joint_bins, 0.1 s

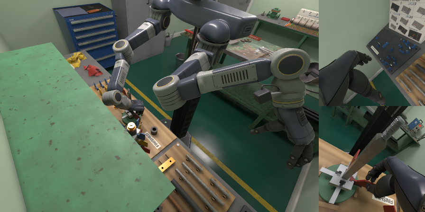R joints -22 70 -85 32 104 -102 -131, 385 99 120, -4 -1 -100, -100 -9 4, 6, tips 14 35 124, 24 55 126, 7 57 126, -10 43 56, -22 42 51. L joints 28 86 57 105 -72 -93 -35, 179 621 423, 0 0 -100, 2 -100 0, 96, tips 15 12 123, 21 -106 124, 4 -106 125, -13 -107 122, -28 -104 102. Torso joints 730. Base. Camera 584 617 791, -38 -56 -74, -86 50 7

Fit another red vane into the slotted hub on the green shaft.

141 130 127 141 134 138 149 59 129 128 128 128 128 128 128 130 128 128 129 130 129 126 130 128 128 128 128 128 128 128 255 128 128 128 128 128 128 128 128 128 128 128 128 128 128 128 128 128 128 128
